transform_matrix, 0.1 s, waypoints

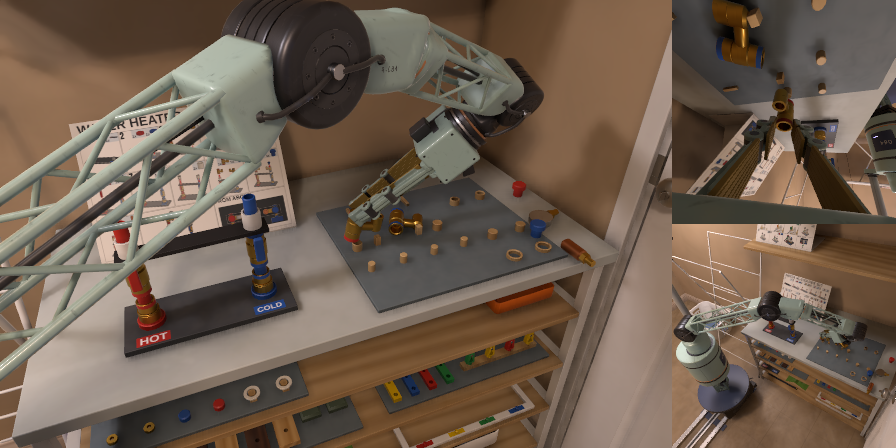R 904 -199 112, -27 69 -67, -93 -36 0, 30. Base. Camera 136 -496 623, 75 35 -55, 40 -92 -4
matrix: 0.235 -0.934 -0.268 0.904 -0.626 -0.356 0.694 -0.199 -0.743 0.005 -0.669 0.112; gripper: 0.030
base: 0.000 0.000 0.000

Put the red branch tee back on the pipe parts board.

matrix: 0.235 -0.934 -0.268 0.906 -0.625 -0.356 0.695 -0.199 -0.744 0.004 -0.668 0.107; gripper: 0.020
